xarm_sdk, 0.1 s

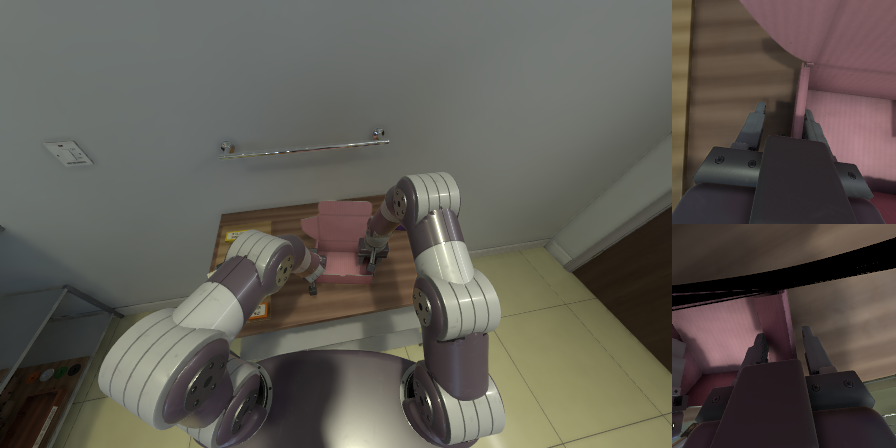R 477 -119 44, 13 3 -99, -3 -100 -4, 50. L 494 90 31, 64 9 -77, -4 -99 -15, 51. Base. Head 0 48. Camera 18 0 756, 67 0 -74, 0 -100 0
right.set_servo_cartesian([477.2, -119.3, 43.7, -177.9, -7.2, -2.1])
right.set_gripper_position(455)
left.set_servo_cartesian([494.3, 90.3, 31.3, -168.7, -38.6, -9.4])
left.set_gripper_position(457)
base.move(0.0, 0.0, 0.0)
head.move(0.1, 48.1)

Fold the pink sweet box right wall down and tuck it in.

right.set_servo_cartesian([483.3, -120.9, 39.5, -184.2, -13.9, -0.9])
right.set_gripper_position(453)
left.set_servo_cartesian([494.9, 91.6, 23.1, -167.6, -39.8, -10.1])
left.set_gripper_position(456)
base.move(0.1, 0.1, 0.0)
